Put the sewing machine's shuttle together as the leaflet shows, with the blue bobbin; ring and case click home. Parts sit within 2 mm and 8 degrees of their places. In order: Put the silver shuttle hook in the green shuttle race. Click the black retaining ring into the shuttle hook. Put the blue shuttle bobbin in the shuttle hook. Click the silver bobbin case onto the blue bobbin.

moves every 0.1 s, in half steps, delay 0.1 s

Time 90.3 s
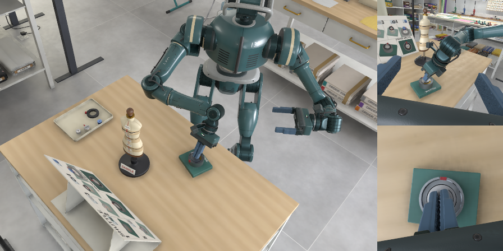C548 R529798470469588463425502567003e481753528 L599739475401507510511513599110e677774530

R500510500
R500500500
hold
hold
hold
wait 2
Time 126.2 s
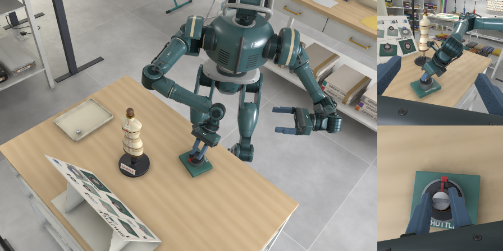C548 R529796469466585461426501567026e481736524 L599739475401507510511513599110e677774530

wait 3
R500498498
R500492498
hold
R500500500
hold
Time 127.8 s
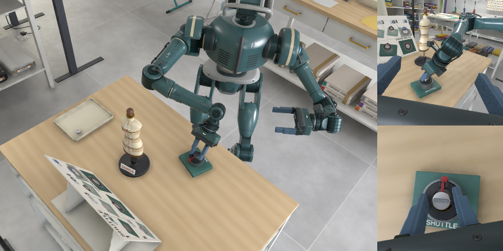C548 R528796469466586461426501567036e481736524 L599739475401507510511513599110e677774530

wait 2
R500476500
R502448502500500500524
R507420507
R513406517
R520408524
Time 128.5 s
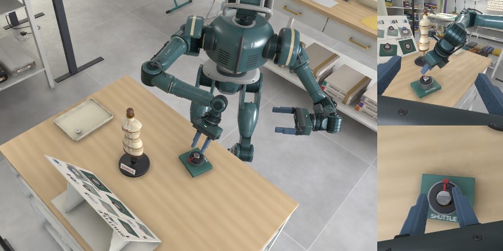C548 R530780471466586461426502567036e481729524 L599739475401507510511513599110e677774530

R525422529
R523446527e513454496
R516466520e513454498
R508484510e508472500
hold
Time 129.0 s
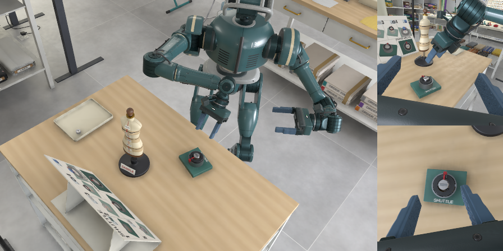C548 R535766477466586461426502567060e483718523 L599739475401506510511513599110e677774530

hold
R500500500
hold
hold
hold
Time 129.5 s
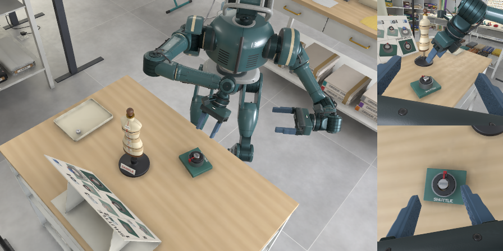C548 R535766477466586461426502567060e483718523 L599739475401507510511513599110e677774530

hold
hold
hold
hold
hold
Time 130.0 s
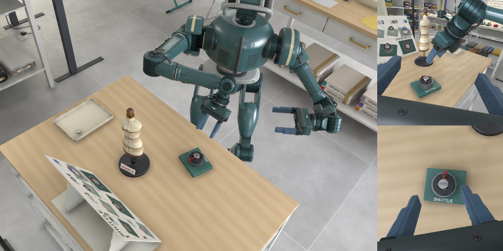C548 R535766477466586461426502567060e483718523 L599739475401507510511513599110e677774530

done
